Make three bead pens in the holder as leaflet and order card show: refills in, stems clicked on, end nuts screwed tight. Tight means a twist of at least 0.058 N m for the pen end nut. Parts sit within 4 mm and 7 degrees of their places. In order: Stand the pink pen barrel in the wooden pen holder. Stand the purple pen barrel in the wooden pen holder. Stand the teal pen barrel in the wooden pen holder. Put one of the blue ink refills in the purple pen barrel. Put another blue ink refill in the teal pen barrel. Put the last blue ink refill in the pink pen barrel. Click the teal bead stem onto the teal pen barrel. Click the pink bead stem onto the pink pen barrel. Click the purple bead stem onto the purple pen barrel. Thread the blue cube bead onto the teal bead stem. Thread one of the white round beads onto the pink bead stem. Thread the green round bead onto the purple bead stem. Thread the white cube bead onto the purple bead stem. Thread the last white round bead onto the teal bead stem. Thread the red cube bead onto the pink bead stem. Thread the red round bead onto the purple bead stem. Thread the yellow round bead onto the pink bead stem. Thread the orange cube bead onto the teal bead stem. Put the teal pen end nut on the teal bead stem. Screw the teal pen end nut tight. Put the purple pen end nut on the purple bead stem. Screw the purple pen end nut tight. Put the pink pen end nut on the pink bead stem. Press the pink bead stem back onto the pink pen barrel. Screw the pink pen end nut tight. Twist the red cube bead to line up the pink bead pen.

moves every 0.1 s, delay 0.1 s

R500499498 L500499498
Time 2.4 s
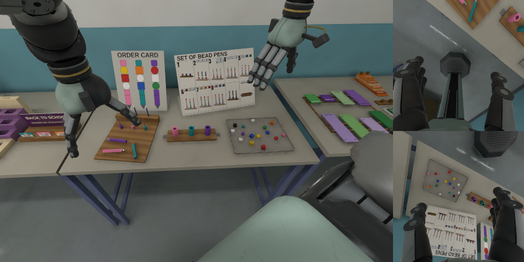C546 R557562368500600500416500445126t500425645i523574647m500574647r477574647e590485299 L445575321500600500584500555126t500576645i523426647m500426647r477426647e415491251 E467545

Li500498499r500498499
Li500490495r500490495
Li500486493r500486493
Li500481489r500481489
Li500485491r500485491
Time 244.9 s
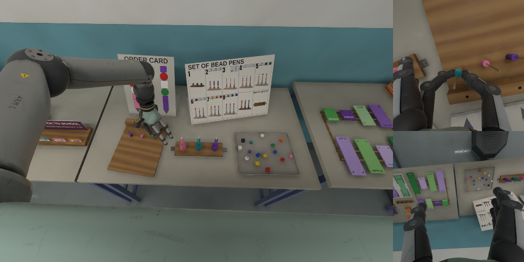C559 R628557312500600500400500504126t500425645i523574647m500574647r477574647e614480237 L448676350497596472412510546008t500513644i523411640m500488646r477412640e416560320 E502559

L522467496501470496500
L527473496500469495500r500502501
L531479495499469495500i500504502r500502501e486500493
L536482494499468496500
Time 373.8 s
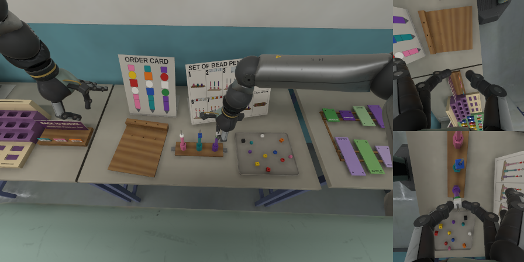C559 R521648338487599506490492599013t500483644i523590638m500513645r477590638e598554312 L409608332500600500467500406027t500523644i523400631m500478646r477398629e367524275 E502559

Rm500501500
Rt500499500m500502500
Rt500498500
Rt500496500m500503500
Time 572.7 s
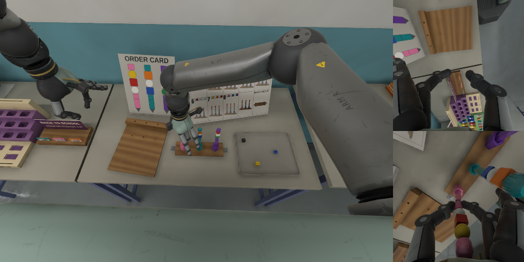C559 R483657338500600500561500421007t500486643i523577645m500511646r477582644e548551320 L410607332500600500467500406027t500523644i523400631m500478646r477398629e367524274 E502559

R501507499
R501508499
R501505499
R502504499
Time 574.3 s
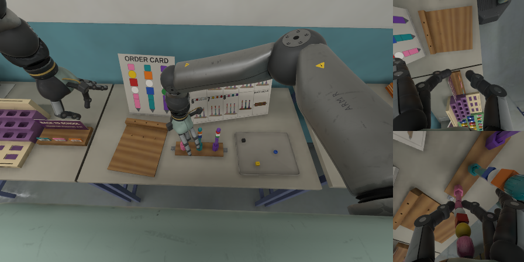C559 R484658338500600500561500421011t500484644i523577645m500513647r477582644e548551320 L410607332500600500467500406027t500523644i523400631m500478646r477398629e367524274 E502559

Rt500499500i500502499m500501500r500501499
Rt500495500i500503499m500505500r500502499
Rt500489501i500514493m500511500r500511493
Ri500517491r500512492
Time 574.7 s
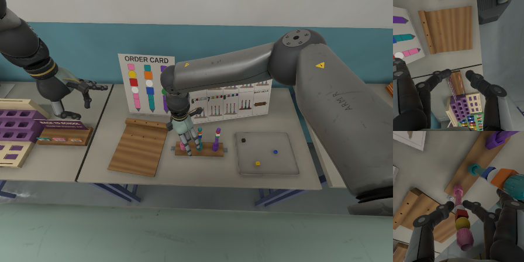C559 R484657338500600500561500421017t500482644i523580644m500516646r477584643e548551320 L410607332500600500467500406027t500523644i523400631m500478646r477398629e367524275 E502559

Ri500515490r500514490
Rt500497501i500510492r500511492
Ri500508494r500507494
Rr500503497
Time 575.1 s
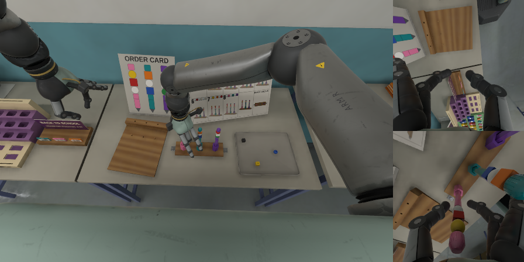C559 R484657338500600500561500421033t500474645i523598633m500525646r477600631e548551320 L410607332500600500467500406027t500523644i523400631m500478646r477398629e367524275 E502559

Ri500503497r500503497
R501498499i500501499
R501495499i500501499r500504496
R501490499r500504496
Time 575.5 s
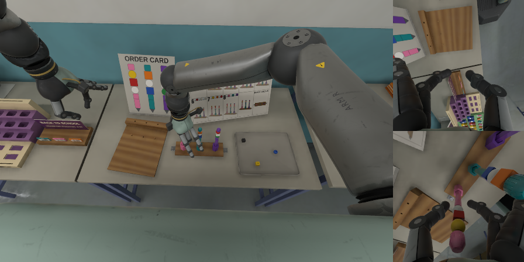C559 R484657338500600500561500421034t500473645i523602630m500525646r477600632e548551320 L410607332500600500467500406027t500523644i523400631m500478646r477398629e367524274 E502559

R501486499
R501482499
R501478499
R501478499
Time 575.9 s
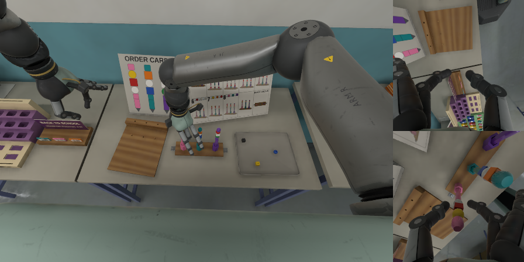C559 R484652338500600500561500421034t500473645i523602629m500525646r477600632e549548320 L410607332500600500467500406027t500523644i523400631m500478646r477398629e367524274 E502559

R501480499
R500483498
R500485499
R501489499
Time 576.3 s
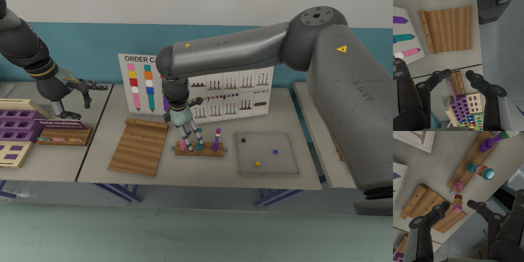C559 R484644338500600500561500421034t500473645i523602629m500525646r477600632e551543320 L410607332500600500467500406027t500523644i523400631m500478646r477398629e367524275 E502559

R501493499
R501496499
hold
hold
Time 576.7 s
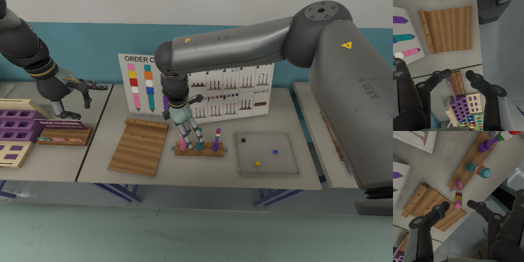C559 R484640338500600500561500421034t500473645i523602629m500525646r477600632e551541320 L410607332500600500467500406027t500523644i523400631m500478646r477398629e367524275 E502559

R501502499
R501506499
R502513499
R502518499
R502520499
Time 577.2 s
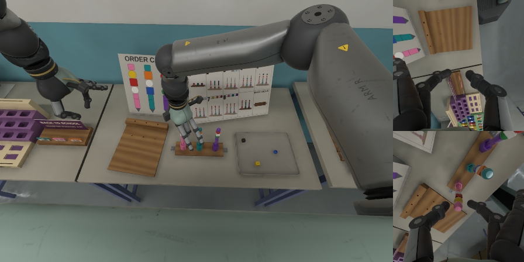C559 R484643338500600500562500421034t500473645i523602629m500525646r477600632e551543320 L410607332500600500467500406027t500523644i523400631m500478646r477398629e367524275 E502559

R501519499
R501517499
R501513499
R501509499
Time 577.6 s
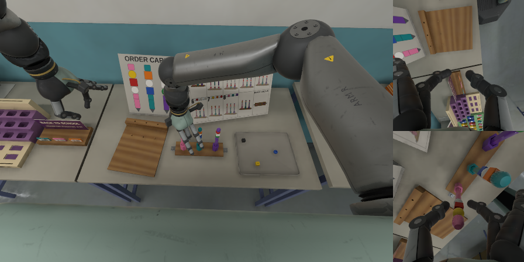C559 R484652338500600500561500421034t500473645i523602629m500525646r477600632e549548320 L410607332500600500467500406027t500523644i523400631m500478646r477398629e367524274 E502559

R502505499
hold
R501500499
hold
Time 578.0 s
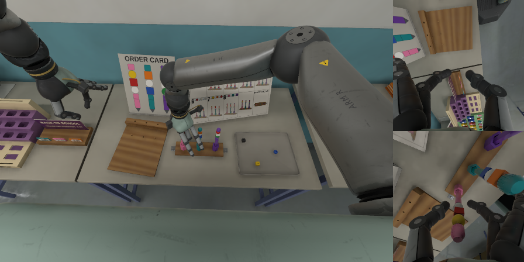C559 R484655338500600500561500421034t500473645i523602629m500525646r477600632e549550320 L410607332500600500467500406027t500523644i523400631m500478646r477398629e367524274 E502559

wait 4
R501500498t500504500m500497501r500503497
R501500497t500505500m500496501
Rm500495500
Rt500507498i500499501m500491497r500502498
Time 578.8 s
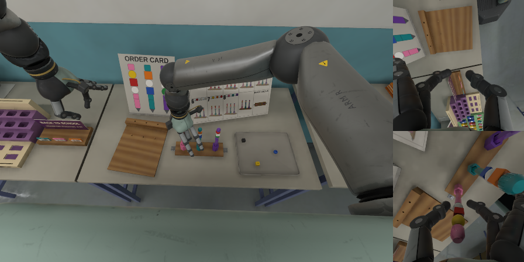C559 R484655338500600500561500421029t500476645i523602629m500523647r477599632e549550320 L410607332500600500467500406027t500523644i523400631m500478646r477398629e367524274 E502559

Rt500501500i500501500m500498500r500504497
hold
Rt500500501m500501501
Rt500504500m500496500
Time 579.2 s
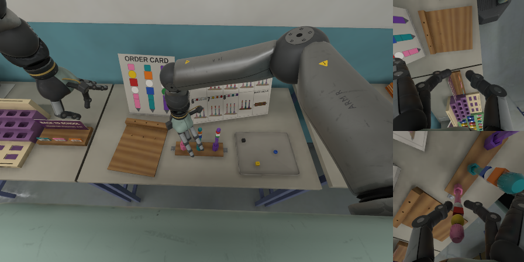C559 R484655338500600500561500421021t500479644i523603629m500518646r477600631e549550320 L410607332500600500467500406027t500523644i523400631m500478646r477398629e367524275 E502559

Rt500505500m500495500
Rt500505500i500501499m500495500
Rt500505500m500495500
Rt500501500m500498500
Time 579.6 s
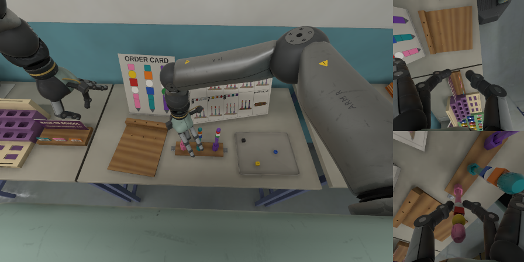C559 R484655338500600500561500421014t500483645i523601630m500515647r477603629e549550320 L410607332500600500467500406027t500523644i523400631m500478646r477398629e367524274 E502559

Rt500503499i500499500m500495498r500497503
Ri500498502r500495504
Rt500504499i500497502m500494498r500495504
Ri500499501r500496503
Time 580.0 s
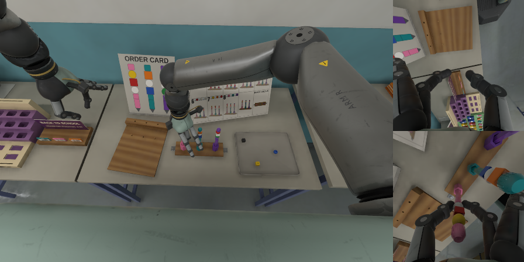C559 R484655338500600500561500421011t500484645i523598633m500513647r477600631e549550320 L410607332500600500467500406027t500523644i523400631m500478646r477398629e367524275 E502559

Ri500499501r500495504
Rr500494504
hold
hold
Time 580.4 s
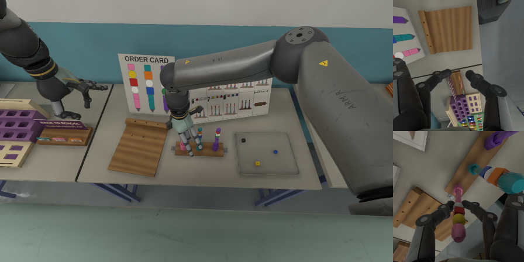C559 R484655338500600500561500421011t500484645i523596635m500513647r477595635e549550320 L410607332500600500467500406027t500523644i523400631m500478646r477398629e367524274 E502559

Rt500509496m500486494
Rt500517492i500499501m500474487r500498501
Rt500524487i500497502m500465478r500495503
Ri500495503r500494504
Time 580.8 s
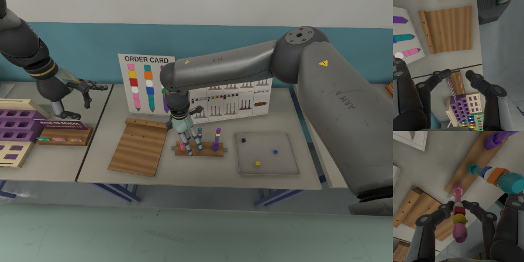C559 R484655338500600500561500421008t500486644i523596635m500512646r477590638e549550320 L410607332500600500467500406027t500523644i523400631m500478646r477398629e367524274 E502559

Ri500496503m500465479r500494503
Ri500493504r500494504
Ri500493504r500494503
Ri500496503r500494503
